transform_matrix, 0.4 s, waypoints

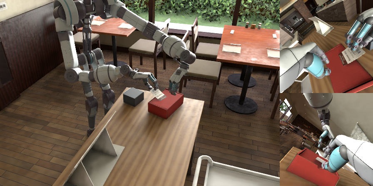R 765 64 134, 68 18 -71, 69 17 71, 18, tips 21 34 153, 30 72 155, 6 73 154. L 909 121 152, 0 -1 -100, -24 97 -1, 20, tips 22 -38 153, 30 -78 155, 6 -78 154. Base. Camera 1912 -1015 1111, -65 53 -54, 64 77 -1
right matrix: -0.246 0.688 0.683 0.765 0.969 0.170 0.178 0.064 0.006 0.706 -0.709 0.134; gripper: 0.018; thumb: 0.021 0.034 0.153; index: 0.030 0.072 0.155; middle: 0.006 0.073 0.154
left matrix: -0.970 -0.243 0.000 0.909 -0.243 0.970 -0.007 0.121 0.002 -0.007 -1.000 0.152; gripper: 0.020; thumb: 0.022 -0.038 0.153; index: 0.030 -0.078 0.155; middle: 0.006 -0.078 0.154
base: 0.000 0.000 0.000

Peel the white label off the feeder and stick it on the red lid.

right matrix: -0.246 0.689 0.682 0.766 0.969 0.170 0.178 0.064 0.006 0.705 -0.710 0.133; gripper: 0.011; index: 0.030 0.064 0.155; middle: 0.006 0.066 0.154
left matrix: -0.970 -0.243 -0.002 0.910 -0.243 0.970 -0.004 0.121 0.002 -0.003 -1.000 0.151; middle: 0.006 -0.078 0.155
